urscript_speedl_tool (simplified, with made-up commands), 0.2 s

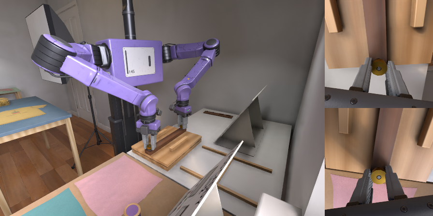R -70 386 619, 0 100 0, 94 0 -34, 27. L 102 386 822, 0 100 0, -58 0 82, 29. Base. Camera 1239, -1 32 95, 100 3 0

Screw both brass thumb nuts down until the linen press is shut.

right: speedl(in_tool([0.000, 0.002, 0.000, 0.00, 0.00, -1.43]), a=5)
right: rq_move(152)
left: speedl(in_tool([0.000, 0.000, 0.000, -0.01, 0.00, -1.41]), a=5)
left: rq_move(136)
set_base([0.000, 0.000, 0.00])
